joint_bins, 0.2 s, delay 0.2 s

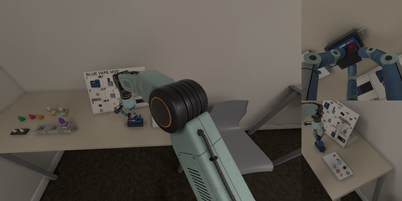R joints -32 39 67 -5 66 3, 510 318 956, -1 -1 -100, 86 50 -1, 27, tips 0 -21 146, 19 11 147, -19 12 147. Torso joints 246. Camera 57 207 1498, 73 -3 -69, -4 -100 0

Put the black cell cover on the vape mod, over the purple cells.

128 128 128 128 128 128 22 128 128 128 128 128 128 128 128 128 128
